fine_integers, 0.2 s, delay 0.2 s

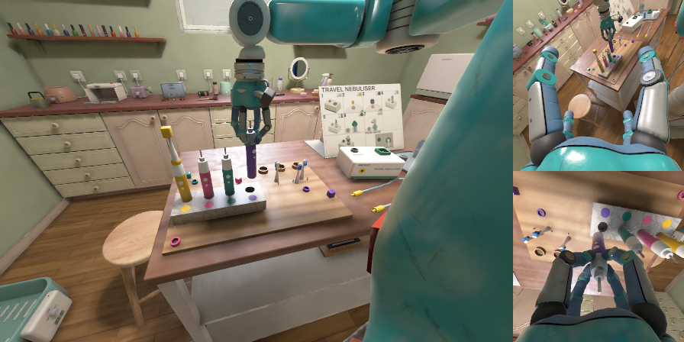R 401 -352 189, -1 0 -100, 95 32 -1, 18, tips 0 -15 123, 15 0 123, 0 17 123, -16 0 122. L 398 173 420, 14 -91 -40, -86 -31 40, 126, tips 0 73 123, 73 0 123, 0 -73 123, -73 0 123. Base. Head -49 33. Camera 135 -67 349, 55 -63 -55, -75 -66 0
40061,-35194,18859,-18286,-25476,57,1776,0,-1465,12315,1538,0,12304,0,1651,12308,-1595,0,12245,39819,17287,41970,18380,-9669,8137,12610,0,7273,12311,7281,0,12307,0,-7281,12307,-7281,0,12307,0,0,0,-8538,5771

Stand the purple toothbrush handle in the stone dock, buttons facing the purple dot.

39423,-33909,17945,-21733,-22583,66,276,0,124,11428,-749,0,10913,200,-648,11008,464,0,10989,39811,17290,41982,18377,-9675,8151,12610,0,7274,12311,7282,0,12307,0,-7282,12307,-7282,0,12307,1,1,-4,-8510,5759
